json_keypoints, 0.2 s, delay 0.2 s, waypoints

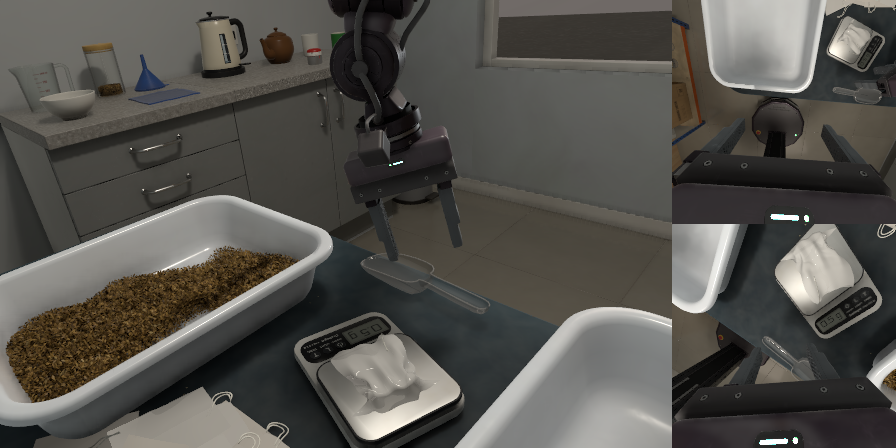R 523 -277 133, -12 21 -97, 59 -77 -24, 63. L 443 -24 357, 0 0 -100, 0 -100 0, 110. Camera 912 11 401, -60 -67 -44, -71 70 -9
{"right": {"points": [538.0, -302.1, 249.0, 498.8, -244.8, 142.6, 547.7, -309.1, 122.6]}, "left": {"points": [443.4, -24.7, 477.0, 443.2, -89.5, 356.8, 443.2, 40.5, 357.1]}}

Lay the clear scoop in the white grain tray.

{"right": {"points": [530.7, -290.9, 244.1, 485.1, -246.9, 134.0, 542.5, -305.2, 118.5]}, "left": {"points": [443.2, -24.2, 476.4, 443.1, -89.1, 356.3, 443.1, 40.9, 356.4]}}
